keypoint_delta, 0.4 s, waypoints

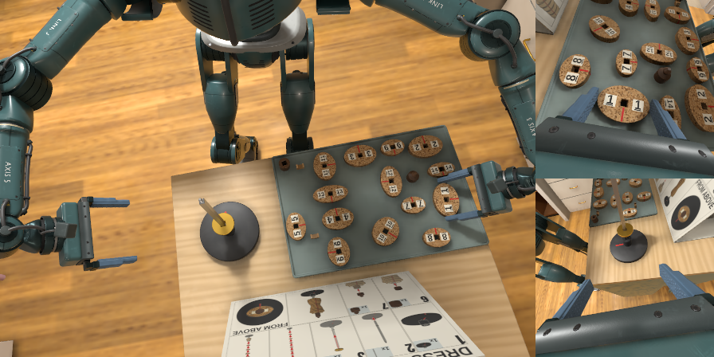R -355 715 147, 68 71 18, 25 0 -97, 110. L 359 876 245, -71 71 -3, -4 0 100, 84. Base. Camera 900, -8 94 33, 100 9 0

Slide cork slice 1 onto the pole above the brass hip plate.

L499489500501501493501501507
